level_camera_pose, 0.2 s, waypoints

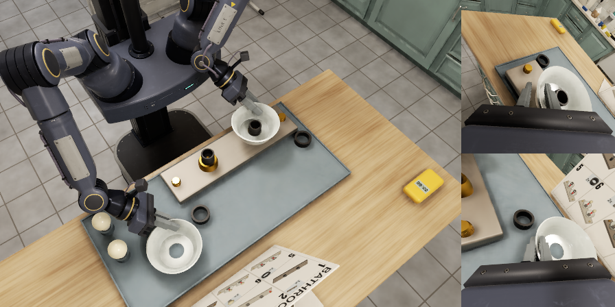R -138 958 353, 80 60 -10, 17 -38 -91, 7. L 96 911 706, 73 60 -33, -12 -37 -92, 26. Base. Camera 1006, 1 86 51, 100 -1 0
R466739338580560490517462409007 L524728427573560467488463408026 B500500500

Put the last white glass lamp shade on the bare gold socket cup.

R466738338580560490516463409000 L524727427
